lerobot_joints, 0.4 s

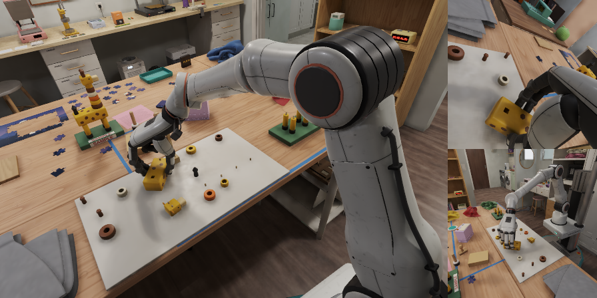R joints -8 21 96 30 49 -86, 673 204 49, 3 3 -100, 59 81 4, 52, tips 21 27 177, 34 100 178, 9 101 178, -14 57 94, -31 55 85. Torso joints 286. Base. Camera 36 286 586, 69 -36 -63, -50 -86 -7
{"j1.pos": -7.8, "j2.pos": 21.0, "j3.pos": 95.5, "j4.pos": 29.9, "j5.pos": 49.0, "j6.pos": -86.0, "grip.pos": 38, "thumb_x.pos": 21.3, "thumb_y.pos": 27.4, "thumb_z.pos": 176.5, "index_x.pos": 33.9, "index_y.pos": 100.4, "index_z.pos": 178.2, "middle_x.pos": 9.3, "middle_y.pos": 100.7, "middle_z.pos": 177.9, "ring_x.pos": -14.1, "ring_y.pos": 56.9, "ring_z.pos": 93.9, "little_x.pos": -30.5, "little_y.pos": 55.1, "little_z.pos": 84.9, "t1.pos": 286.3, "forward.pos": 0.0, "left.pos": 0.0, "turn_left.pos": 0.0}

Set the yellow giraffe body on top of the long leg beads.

{"j1.pos": -7.8, "j2.pos": 20.8, "j3.pos": 95.2, "j4.pos": 29.5, "j5.pos": 49.4, "j6.pos": -85.7, "grip.pos": 24, "thumb_x.pos": 23.3, "thumb_y.pos": 57.9, "thumb_z.pos": 170.1, "index_x.pos": 31.7, "index_y.pos": 86.0, "index_z.pos": 174.7, "middle_x.pos": 8.7, "middle_y.pos": 88.1, "middle_z.pos": 173.4, "ring_x.pos": -14.0, "ring_y.pos": 57.4, "ring_z.pos": 87.3, "little_x.pos": -29.0, "little_y.pos": 57.1, "little_z.pos": 78.2, "t1.pos": 286.3, "forward.pos": 0.1, "left.pos": 0.0, "turn_left.pos": 0.0}
